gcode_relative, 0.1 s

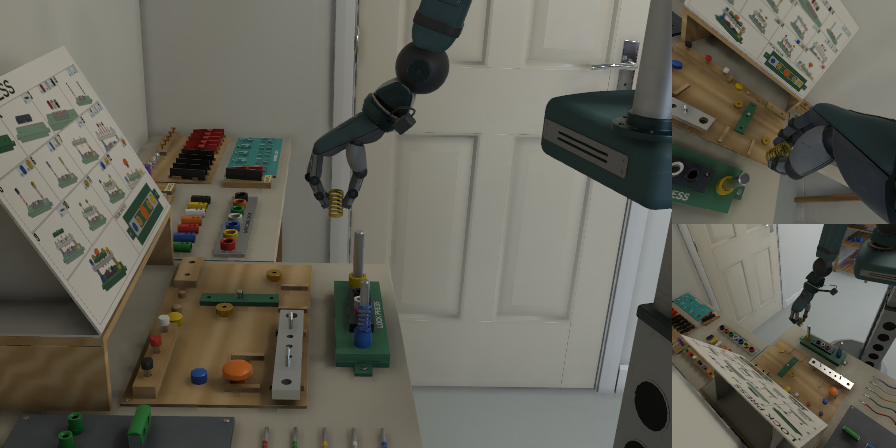R 292 436 157, 1 1 -100, 49 87 1, 16, tips 15 31 124, 24 62 125, 6 63 125. Base. Camera -768 759 558, 89 -27 -37, -28 -96 3

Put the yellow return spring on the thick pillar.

G91 G1 X-9.1 Y-8.0 Z-2.7 A-0.1 B0.2 C0.7 S1.4
